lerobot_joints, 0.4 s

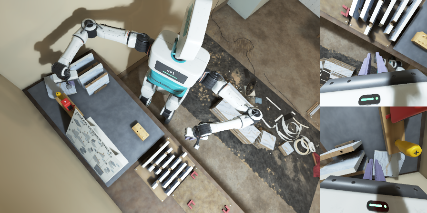R joints 106 74 -109 81 -90 94 -39, 423 -545 147, -11 -10 -99, 71 -70 -1, 8. L joints 115 68 -109 120 -80 89 -112, 382 301 184, 0 0 -100, 30 -96 0, 19. Torso joints 390. Base. Camera 734 39 1317, -37 0 -93, -44 88 18
{"right_j1.pos": 105.6, "right_j2.pos": 73.8, "right_j3.pos": -108.8, "right_j4.pos": 81.3, "right_j5.pos": -90.4, "right_j6.pos": 94.2, "right_j7.pos": -38.6, "right_grip.pos": 6, "left_j1.pos": 114.6, "left_j2.pos": 67.6, "left_j3.pos": -108.9, "left_j4.pos": 119.7, "left_j5.pos": -80.1, "left_j6.pos": 88.9, "left_j7.pos": -112.3, "left_grip.pos": 15, "t1.pos": 389.9, "forward.pos": 0.0, "left.pos": 0.0, "turn_left.pos": 0.0}

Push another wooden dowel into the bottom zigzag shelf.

{"right_j1.pos": 105.1, "right_j2.pos": 62.3, "right_j3.pos": -106.6, "right_j4.pos": 87.6, "right_j5.pos": -85.2, "right_j6.pos": 97.3, "right_j7.pos": -16.6, "right_grip.pos": 9, "left_j1.pos": 114.6, "left_j2.pos": 67.6, "left_j3.pos": -108.9, "left_j4.pos": 119.7, "left_j5.pos": -80.0, "left_j6.pos": 88.9, "left_j7.pos": -112.3, "left_grip.pos": 15, "t1.pos": 389.4, "forward.pos": 0.0, "left.pos": 0.0, "turn_left.pos": 0.0}
